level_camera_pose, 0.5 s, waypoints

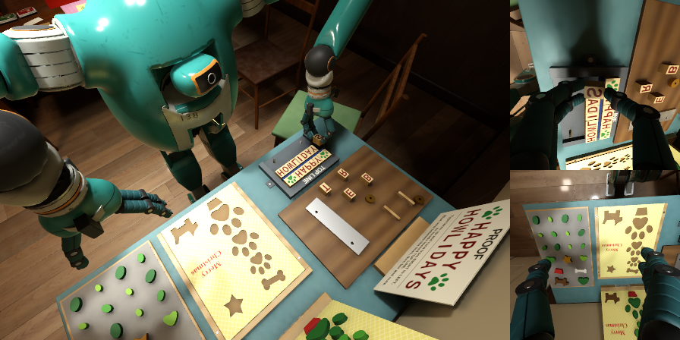R -233 399 127, 0 100 0, 78 0 63, 126, tips 0 -75 146, 12 74 147, -12 74 147. L 183 593 493, 14 97 -20, 61 -25 -76, 26, tips 0 21 146, 12 -22 147, -12 -22 147. Base. Camera 664, -2 85 53, 100 3 0
R442600282500600500578500563126t500500500i500500500m500500500 L546648373514597480561475424026t500500500i500500500m500500500 B500500500

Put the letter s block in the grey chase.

L546651374515597481563476426011t500494498i500505499m500504498
